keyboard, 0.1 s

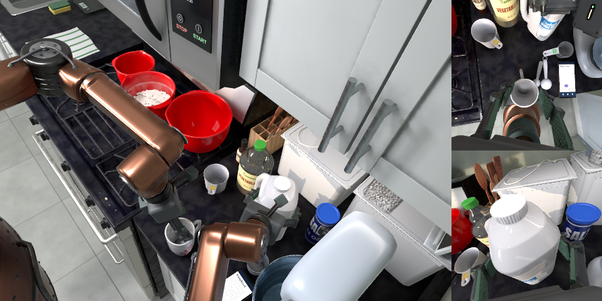R 189 800 470, 40 58 71, 87 0 -49, 107. L -65 782 391, 25 97 8, 31 0 -95, 64. Camera 930, 5 77 63, 100 -6 0

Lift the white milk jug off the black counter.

R> a1 r8 q1 x9 L> a1 r7 j2
